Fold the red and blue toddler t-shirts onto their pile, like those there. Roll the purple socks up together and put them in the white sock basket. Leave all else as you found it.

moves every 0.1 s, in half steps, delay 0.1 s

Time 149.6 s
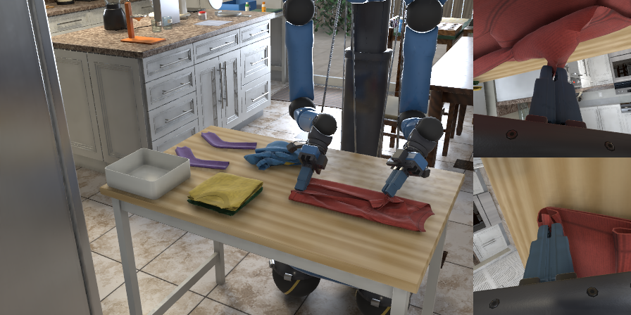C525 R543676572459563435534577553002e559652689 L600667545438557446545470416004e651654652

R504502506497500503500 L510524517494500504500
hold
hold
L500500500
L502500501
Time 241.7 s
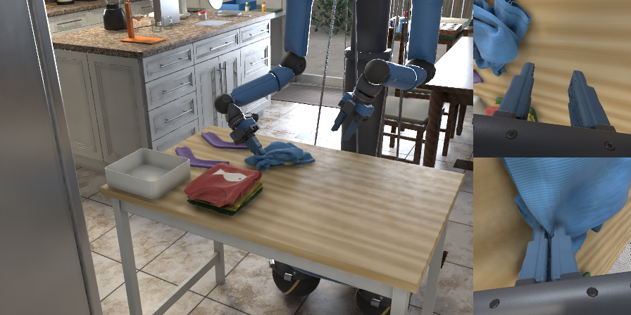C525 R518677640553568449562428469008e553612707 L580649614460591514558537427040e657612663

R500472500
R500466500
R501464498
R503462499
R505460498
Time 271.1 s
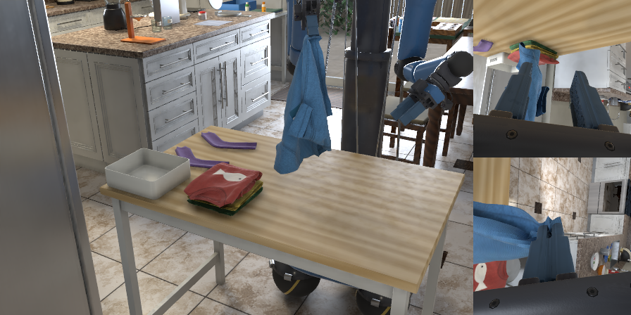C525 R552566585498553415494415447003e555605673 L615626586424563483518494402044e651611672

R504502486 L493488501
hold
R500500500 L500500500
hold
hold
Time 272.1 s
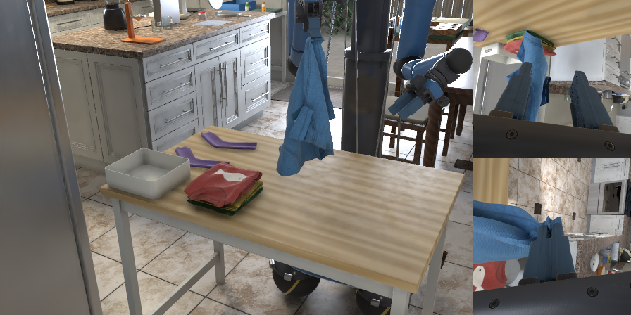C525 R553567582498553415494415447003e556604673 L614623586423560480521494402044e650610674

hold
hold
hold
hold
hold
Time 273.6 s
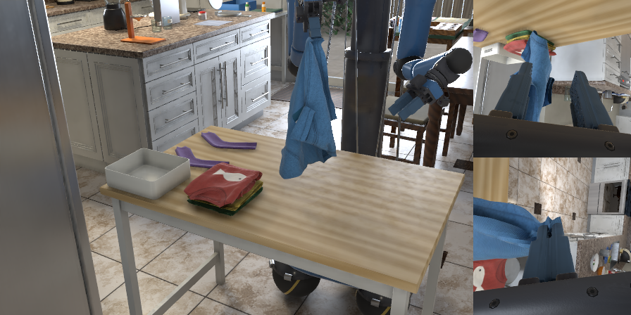C525 R553567582498553415494415447003e556604673 L614623586423561480521494402044e650610674

hold
hold
hold
hold
hold
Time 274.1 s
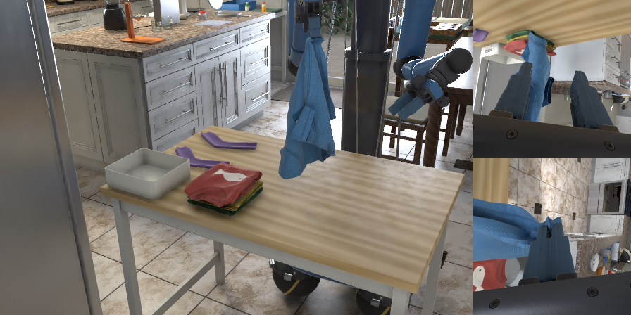C525 R553567582498553415494415447003e556604673 L614623586423561480521494402044e650610674

hold
hold
hold
hold
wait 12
R501502487 L486492487501494503500
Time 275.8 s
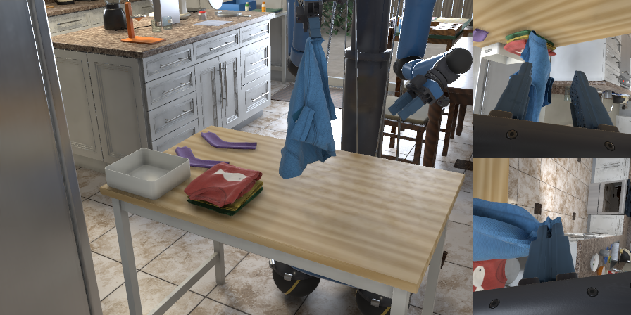C525 R553567582498553415494415447003e556604673 L614623586423561480521494402044e650610674

R503504473 L470484474499490506497
R503506469 L466482469499490506500
R502506470 L465482471499488506500
R502504475 L467482476499488506500
R503504477 L469480482499488506500
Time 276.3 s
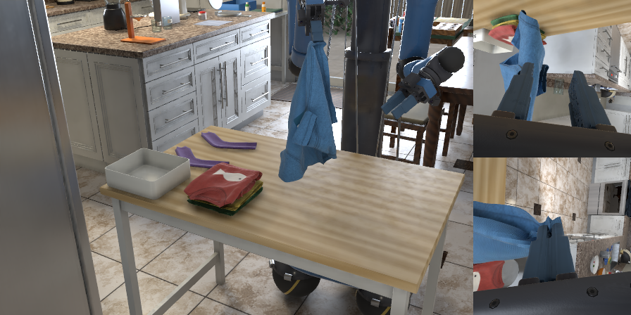C525 R554568575498553415494415447003e556603670 L605620579422557473530495405041e652611671

R504504480 L469480486499488506500
R504502482 L471480491499490508497
R501502483 L473478497499490508500
R501502483 L474478499499490508500
R502502486 L473480501496492509500
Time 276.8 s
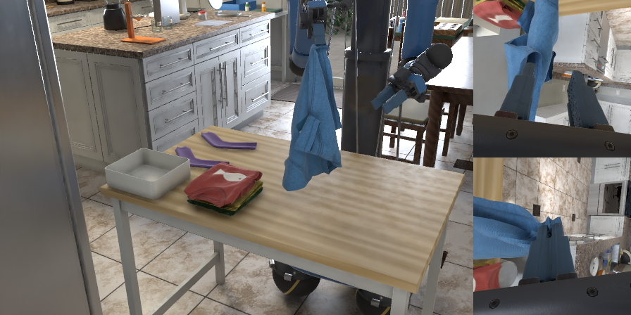C525 R554569569498553415494415447003e556602667 L597613576422551464541497409038e655611672

R501502487500498500500 L472478503496492509496
R501502487 L472478505496492509500
R501502487 L471478507496492509500
R501500487 L470478508496492509500
R500500489 L469476510498492510497
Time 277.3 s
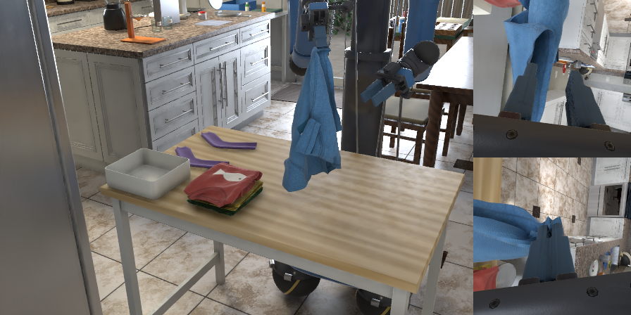C525 R555570566499553415495415447003e556601666 L589608577421544457547498412034e657610674

R501502492 L471476511498492510500
R501502492 L470476513496492509500
R501500494 L469474515496492509500
R502500496 L469476515497492507500
R501500498 L481486509
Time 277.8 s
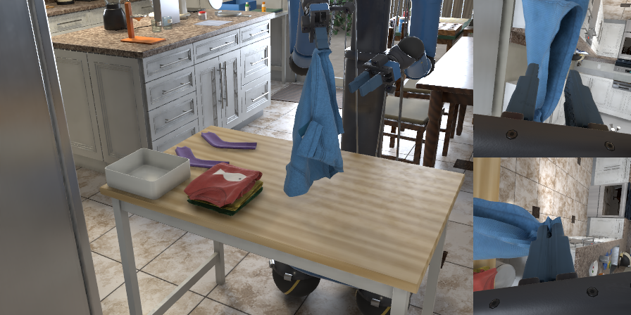C525 R555570563499553415495415447003e557600665 L581602581421535449554500416031e662609676

L494496504499500502500
hold
hold
hold
hold
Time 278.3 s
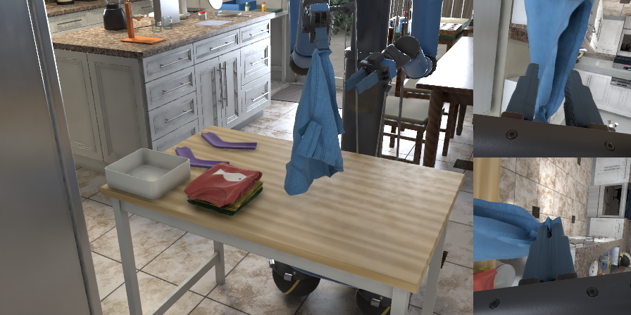C525 R555571563499553415495415447003e557600665 L579601582421534448555500416031e663609676

L500498500
hold
hold
hold
hold
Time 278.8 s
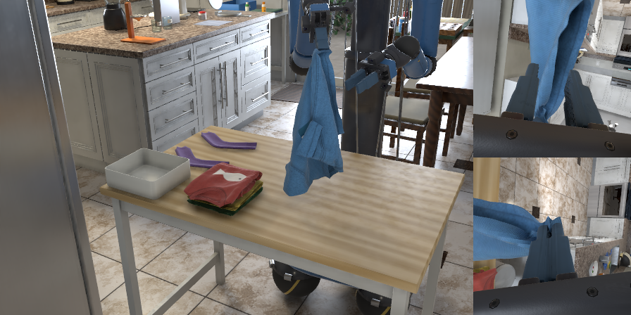C525 R555570563499553415495415447003e557600665 L579601581421534448555500416031e663609676

hold
hold
hold
hold
hold
hold
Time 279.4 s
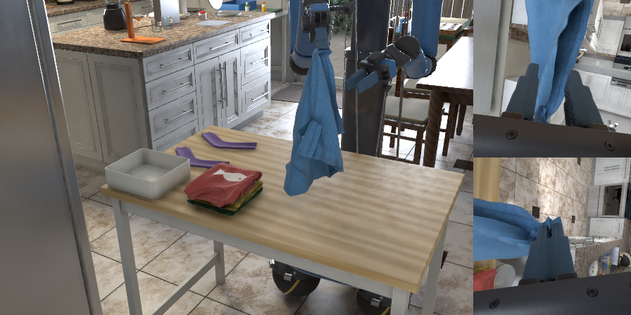C525 R555570563499553415495415447003e557600665 L579601581421534448555500416031e663609676

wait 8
L502520496
L505538494
L506546492
L504546491
L504544491
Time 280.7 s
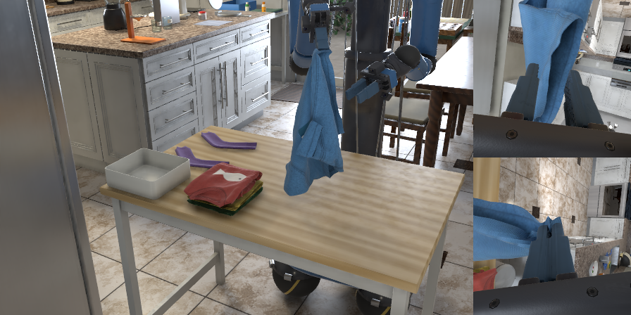C525 R555570563499553415495415447003e557600665 L580610580421534448555500416031e663609678

L506544492
L506544492
L506542492
L502526495
hold
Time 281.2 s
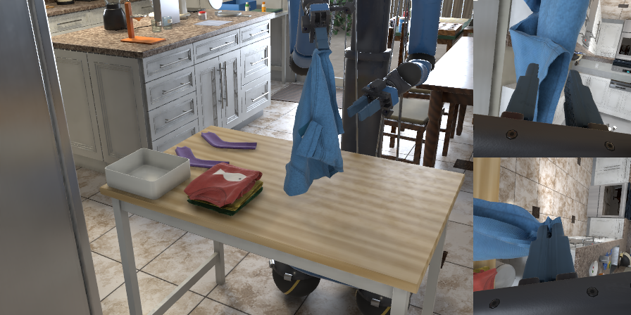C525 R555570563499553415495415447003e557600665 L581620577421534448555500416031e663609679

L499500502
hold
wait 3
L499500488501510498508
L495500476501522498517
L494500469501528498500
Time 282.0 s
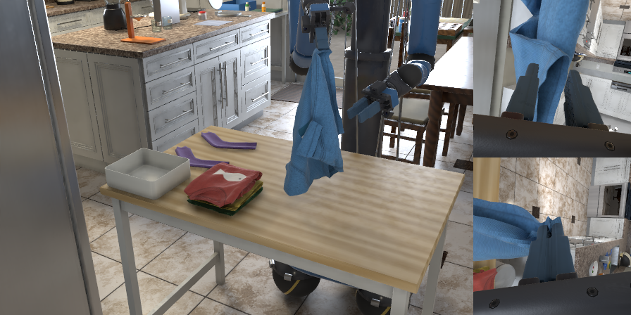C525 R555570563499553415495415447003e557600665 L581621576419535453550500414033e659610675

R499500497501500498500 L492500470501528498517
L492500474501528498500
L490500478501528498509
R501498503 L489500480501526498500
L490500483502524496500
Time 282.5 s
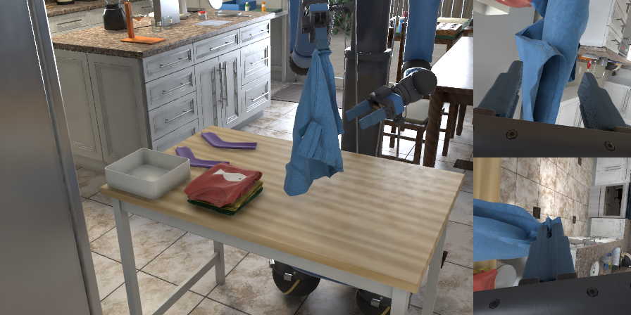C525 R555571563500553415494416447003e556600664 L579621569410536474528500404066e653612661

L488502484501516498500
L485504485
L479506488
L475510493
L470512498
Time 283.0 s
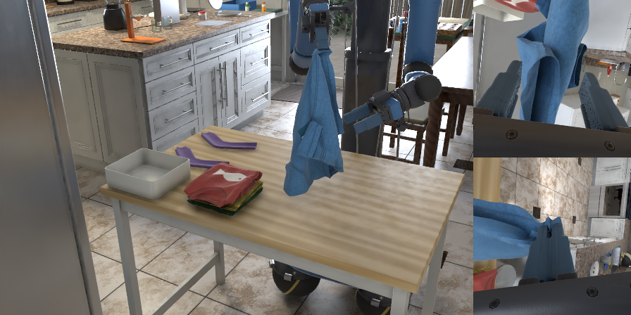C525 R555570563500553415494416447003e556600664 L575622565408537485516500401066e650612650

L468512499
L464516502
L466516502
L479508502
L493500501
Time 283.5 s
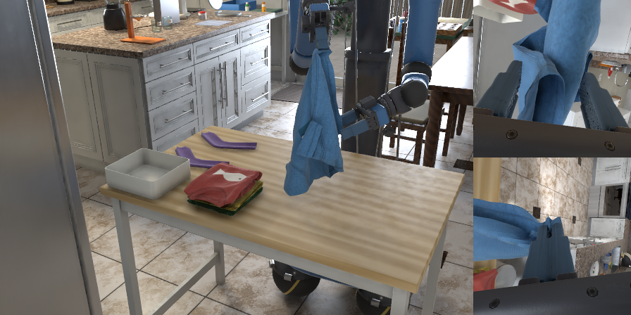C525 R555570563500553415494416447003e556600664 L566626565408537485516500401066e648611648

hold
hold
hold
hold
hold
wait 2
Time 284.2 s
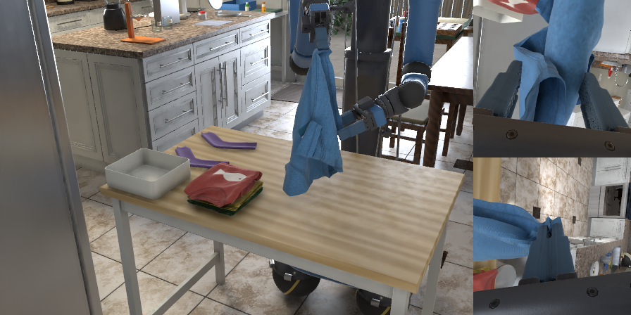C525 R555570563500553415494416447003e556600664 L565626565408537485517500401066e648611648

L502500501500500500487
hold
hold
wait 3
L499498502500500500490
L500498500500500500490
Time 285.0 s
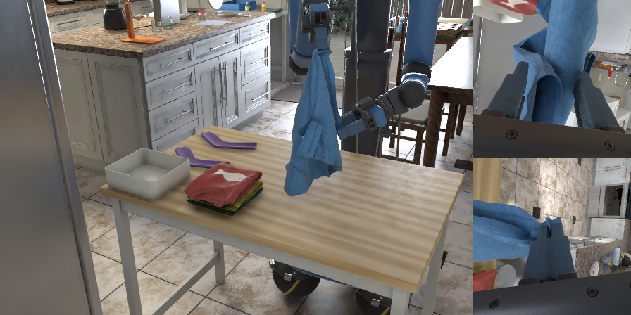C525 R555570563500553415494416447003e556600664 L565626565408537485517500401053e648611648

L500500500500500500496
hold
L500500500500500500490
L502498501500500500490
L502498501500500500497
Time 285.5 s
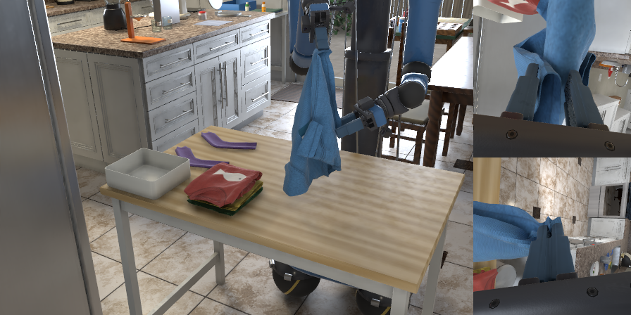C525 R555570563500553415494416447003e556600664 L565626565408537485517500401029e648611648

hold
L500500500500500500490
L500498500500500500490
L500498500500500500497
hold
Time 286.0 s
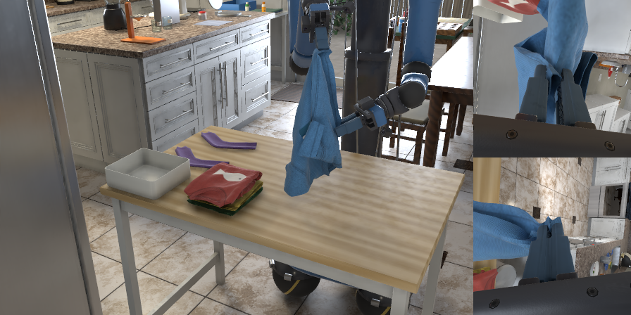C525 R555570563500553415494416447003e556600664 L565626565408537485517500401016e648611648

L502500501500500500494
L502500501500500500494
hold
hold
hold
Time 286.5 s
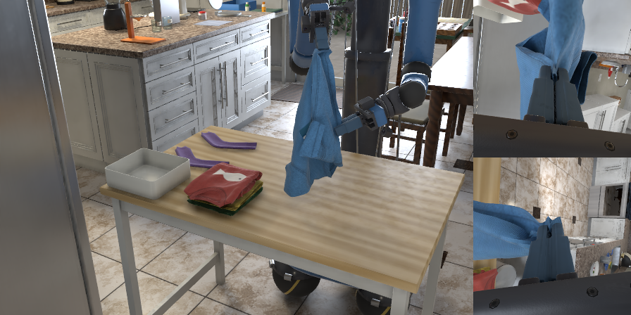C525 R555570563500553415494416447003e556600664 L565626565408537485517500401006e648611648

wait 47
L502498501
hold
hold
hold
hold
hold
hold
L500498500500500500506
hold
hold
L499500502
hold
hold
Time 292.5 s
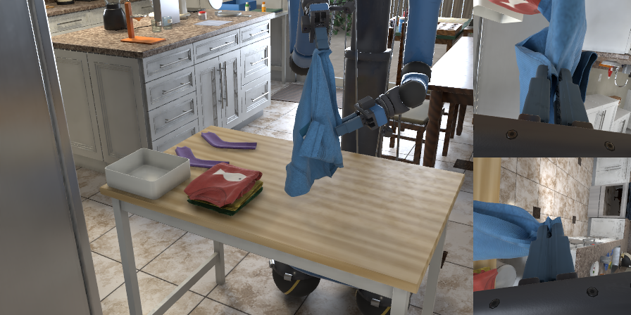C525 R555570563500553415494416447003e556600664 L565626565408537485517500401012e648611648

L500500500500500500512
hold
hold
hold
hold
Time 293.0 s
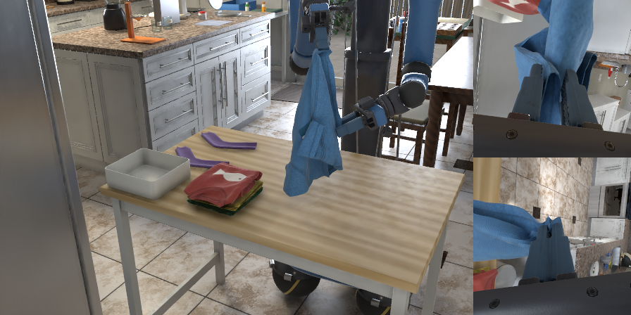C525 R555570563500553415494416447003e556600664 L565626565408537485517500401024e648611648

hold
hold
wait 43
L502498501
L504498502
L506496501
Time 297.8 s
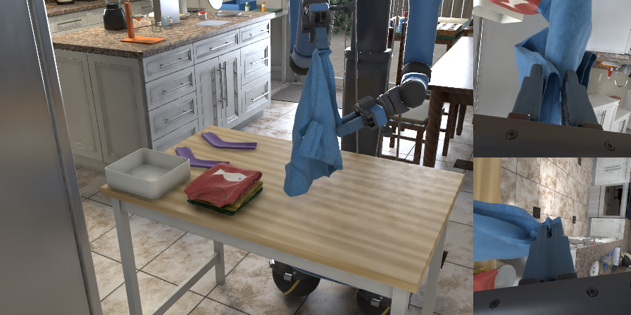C525 R555570563500553415494416447003e556600664 L566626565409537485517500401024e648611648

L506496501
L505498502
hold
hold
hold
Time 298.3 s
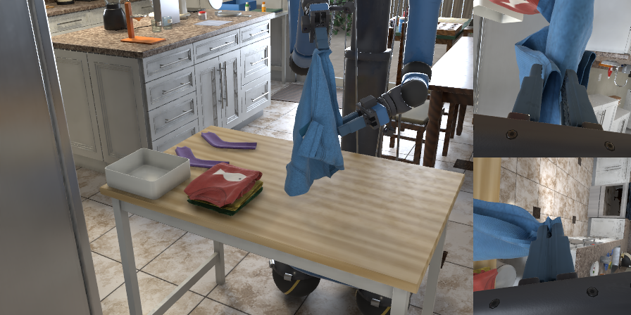C525 R555570563500553415494416447003e556600664 L567626565408537485517500401024e649611648

hold
hold
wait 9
L500498500500500500492
hold
hold
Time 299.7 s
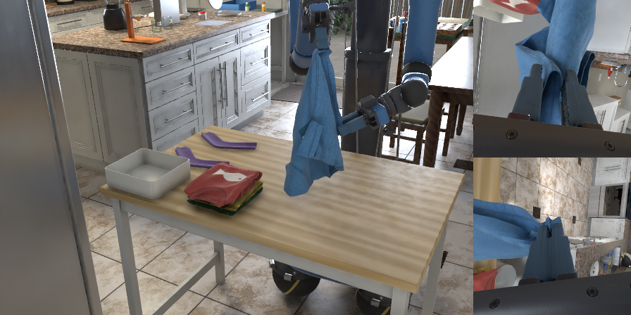C525 R555570563500553415494416447003e556600664 L567626565408537485517500401024e649611648

hold
hold
hold
L500500500500500500495
L501500498
L502500496500500500496
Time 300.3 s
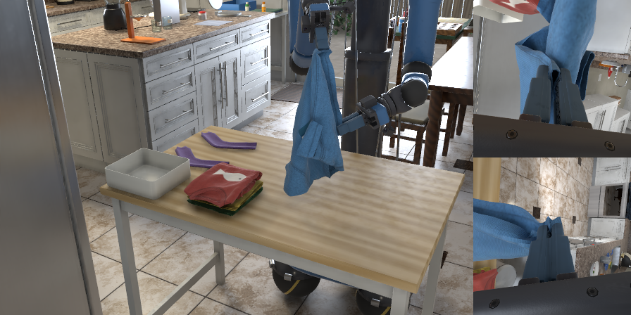C525 R555570563500553415494416447003e556600664 L567626565409537485517500401011e649611648

L502500495
L501498494500500500495
L500498496
L500500496
L502500495
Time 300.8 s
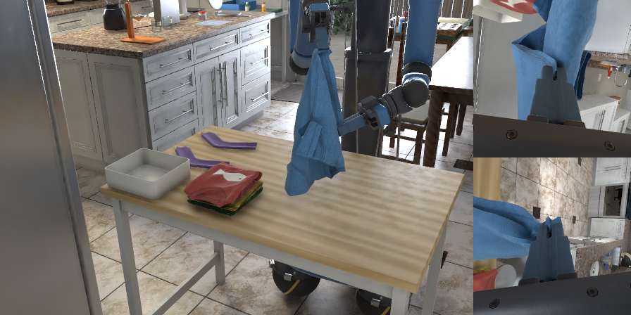C525 R555570563500553415494416447003e556600664 L567626564408537485516500401003e648611647

hold
L501500498
hold
hold
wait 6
R498500499 L522490499492500492500
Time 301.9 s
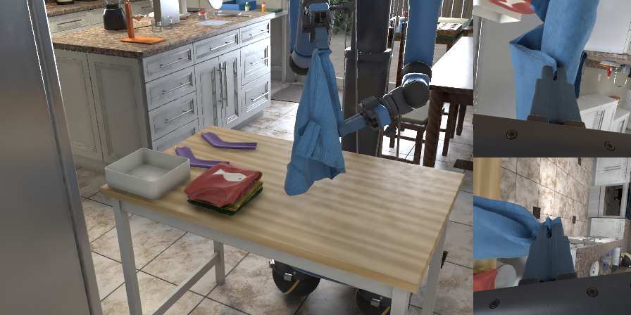C525 R555570563500553415494416447003e556600664 L567626563409537485517500401003e648611646

R495500498 L544482495483498484500
R495498498 L551478494480498480500
R495498498 L548476495482498481500
R495498498 L544474494482498481500
R495498498 L541474492480498480500
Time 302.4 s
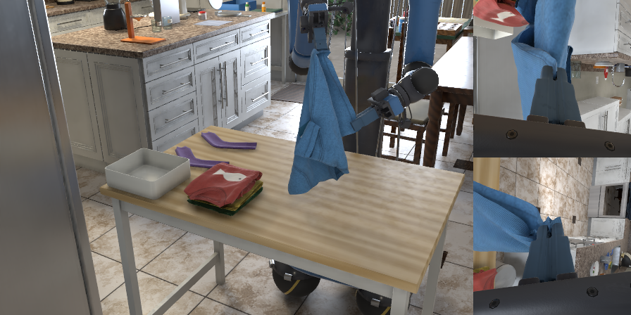C525 R554571563500553415494416447003e556600664 L577621562414547478517485403003e650611649

R493500497 L539470491480498480500
R493500497 L539468491482498481500
R494498499 L539466491482498481500
R494498499 L537462490480498480500
R495498498 L534460489480498480500
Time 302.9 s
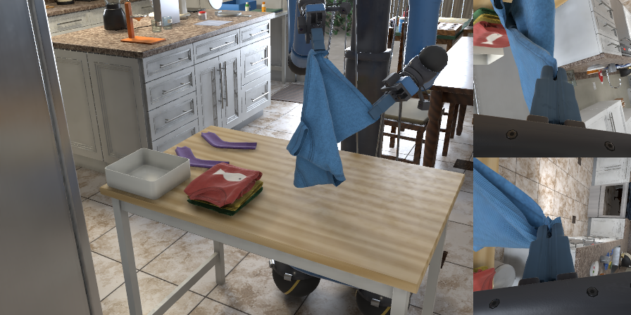C525 R552571562500553415494416447003e555600664 L588613559424557467514465407003e650612650

R493500497 L530458487481498483500
R493500497 L528456486481498483500
R495498498 L526454485482498481500
R495498498 L524450485480498480500
R493500497 L522448486480498480500
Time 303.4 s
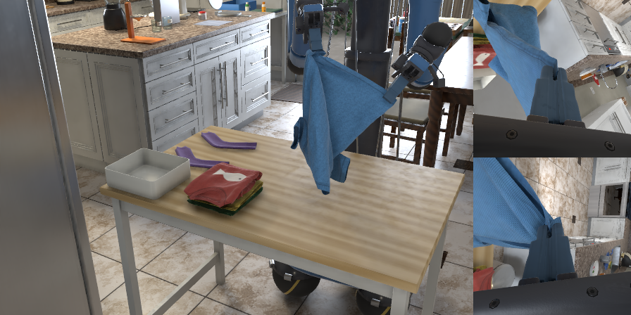C525 R551570561500553415494416447003e554599663 L597601555436562455508447415003e649611645

R493500497 L519446487482498481500
R494498499 L516446489482498481500
R494498499 L511446490482498481500
R493500497 L507446490480498480500
R493500497 L504446491480498480500
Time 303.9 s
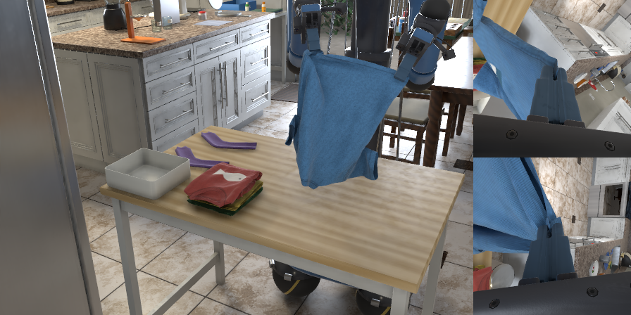C525 R549570560500553415494416447003e553599662 L602585552450564442497431427003e645609634

R492500499 L502444490482498481500
R494500499 L500442489482498481500
R495500498 L500448491481498483500
L500468496
L501488498497500497500
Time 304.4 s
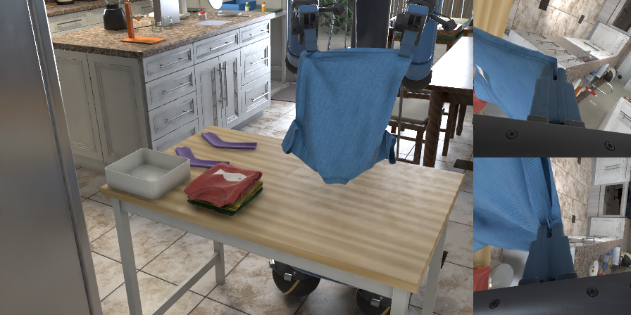C525 R547571559500553415494416447003e553599662 L602572549461561431487422439003e640605626

hold
hold
hold
hold
hold
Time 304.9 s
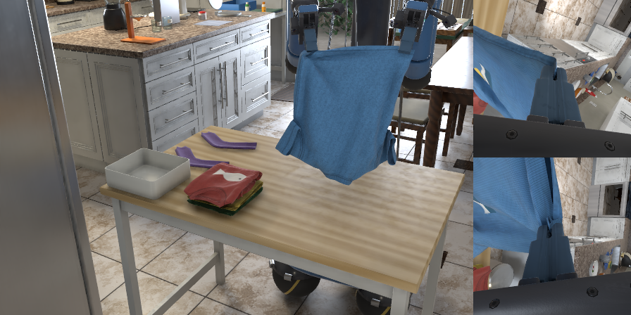C525 R547571559500553415494416447003e553599662 L602570549462561430486422440003e639605625

hold
hold
hold
hold
hold
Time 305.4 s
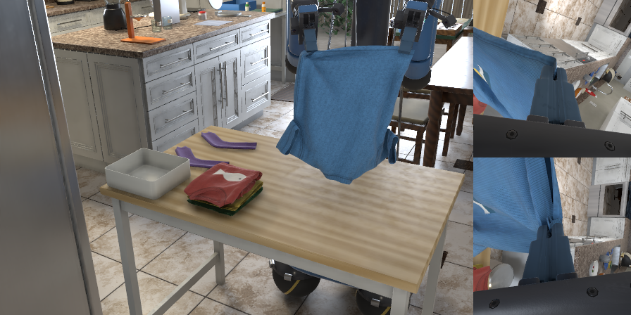C525 R547571559500553415494416447003e553599662 L602570549462561430486422440003e639605625

hold
hold
hold
hold
hold
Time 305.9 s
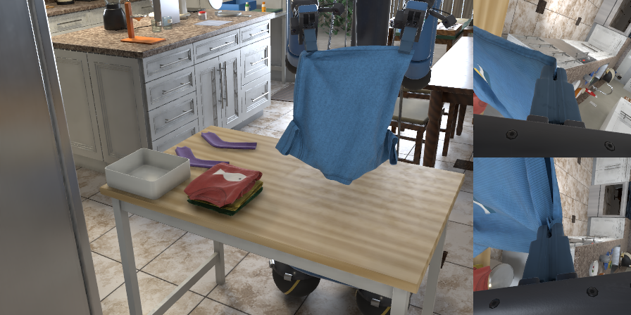C525 R547571559500553415494416447003e553599662 L602570549462561430486422440003e639605625

hold
hold
hold
hold
R522502470499492506500 L524502495502490501500
R547506440500484515500 L549506489505480504500
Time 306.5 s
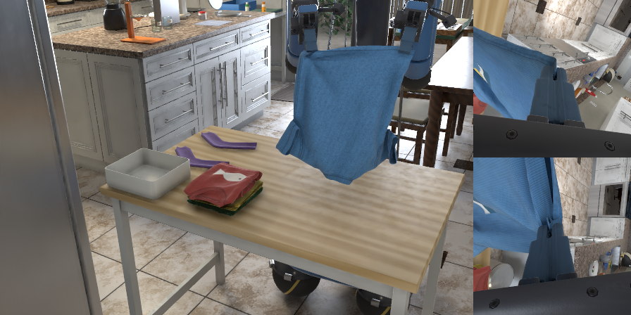C525 R547571558500553415495415447003e553599662 L602571549462561430486422439003e639605625

R558506429501482518500 L559508487506478505500
R557506431502482516500 L559508487507478503500
R553508436502480516500 L553508489507476503500
R546508442501480518500 L546508490509476504500
R539508452499480517500 L538508493509476504500
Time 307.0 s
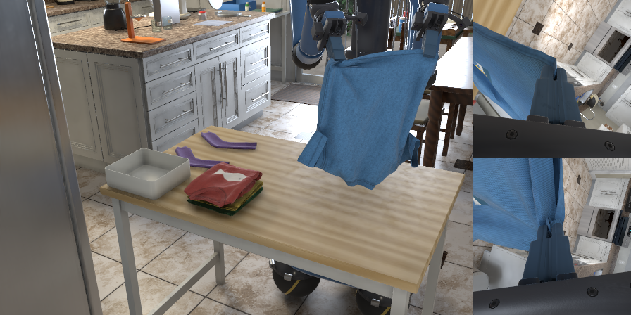C525 R562573540507555417518417447003e557592652 L617573545475564428503426433003e642605625

R536508459499480517500 L534506493506478505500
R534508463497480521500 L529506493505484504500
R533506466496480524500 L527508494503490503500
R532508468494478528500 L525508494503490503500
R529508469492478527500 L523508493502492505500
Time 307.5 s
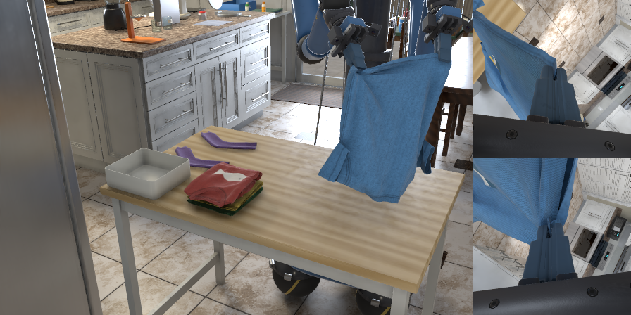C525 R572575529512555418543422454003e561586645 L626575543484567428517430431003e644605624

R528506471492480527500 L521506492502492505500
R527506473492480527500 L520508494503492503500
R525508474494478528500 L520508496503492503500
R524510476495478526500 L520508496502492505500
R524508476493480525500 L518506495502492505500
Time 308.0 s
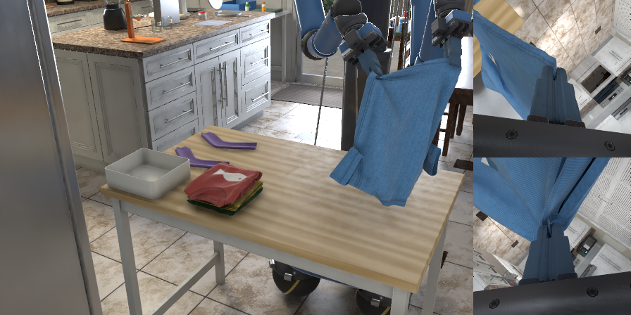C525 R579578521515554417569434470003e564582642 L631578541486569429525433430003e646605624

R523508477492480527500 L516508494503490503500
R522510481492478527500 L516508494505490504500
R519508482492478527500 L513510495504492506500
R516510483493480525500 L512510499502492505500
R513512486495480526500 L511512500503492503500
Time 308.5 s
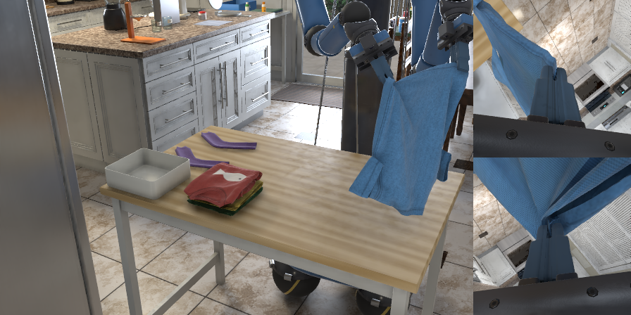C525 R586580515519553417587452489003e566578639 L635581539489570430533436431003e648605624

R511512490494480528500 L511512500503492503500
R509514491492480527500 L508514501502492505500
R505518494492478527500 L507516503502492505500
R501520498493478525500 L506518507503492503500
R496524505497480521500 L499524513505492502500
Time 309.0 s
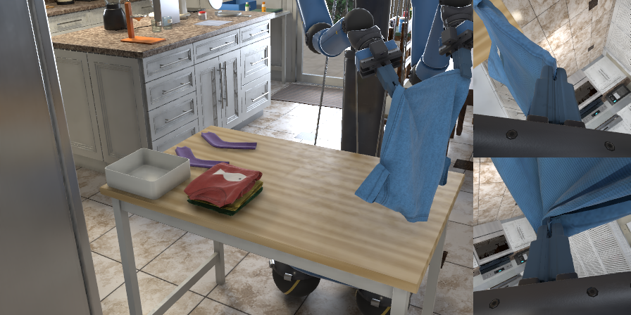C525 R588585513522553418596475510003e566576637 L637585539491571431541439432003e648606627

R489532515503484517500 L490530522505492502500
R480540524504484515500 L483538534505492502500
R476548533504482515500 L476546544506492501500
R474552539504482515500 L474550550506494501500
R471550540505484513500 L471550551505494502500
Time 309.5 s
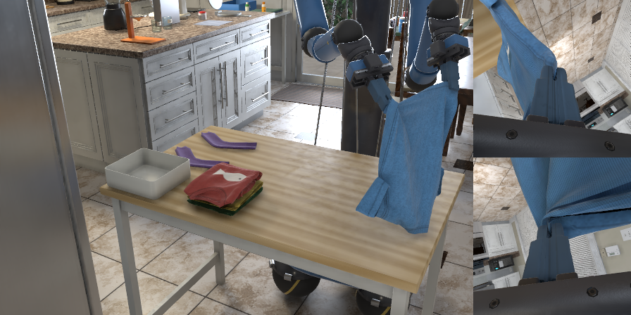C525 R585595519528559424596489526003e563580640 L633595547495575434547444432003e648609637

R471550540507486510500 L472548549506494501500
R474550539508488506500 L475548546506496501500
R472550538509490504500 L475550546506498501500
R470550542510490502500 L473550547506498501500
R470550543510488502500 L472550549506498501500
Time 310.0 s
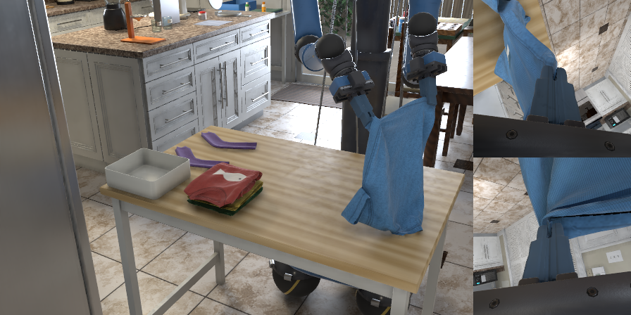C525 R579609529533566432593492537003e559587647 L626609559497578438550447431003e650612653

R467550544510488502500 L471550551506496501500
R466552546510488502500 L471550551507496499500
R471552546510488502500 L469550550
R472550544510488502500 L469552550506498501500
R473550545510488502500 L470550548506498501500
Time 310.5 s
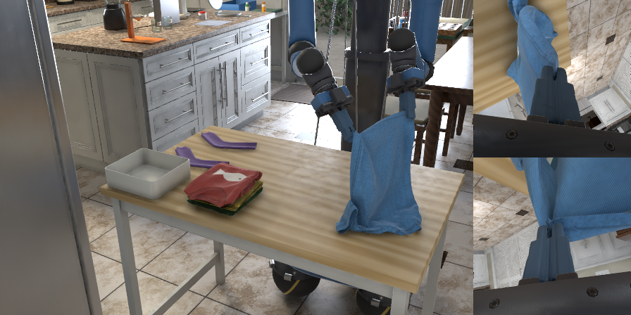C525 R570623542539572443588490546003e554593653 L617623572499581442551450430003e657612665

R472548544509490500500 L471548546506498501500
R472550544509492500500 L469550545508498501500
R472550542510492498500 L471550546508498501500
R472550542510492498500 L471550546508498501500
R470548542509492500500 L471550546508498501500
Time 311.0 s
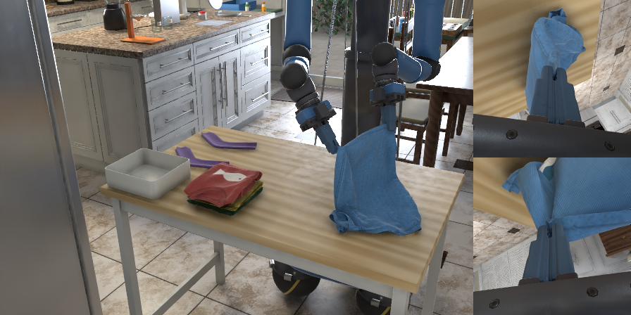C525 R563637554544577453583484553003e550597659 L609637585500585447553455428003e663611669

R472550542511492500500 L468548547508498501500
R472550542512492499500 L468548547508498501500
R470548543510492498500 L468548547508498501500
R469548545509490500500 L468550547508498501500
R469548545509490500500 L468548547508498501500
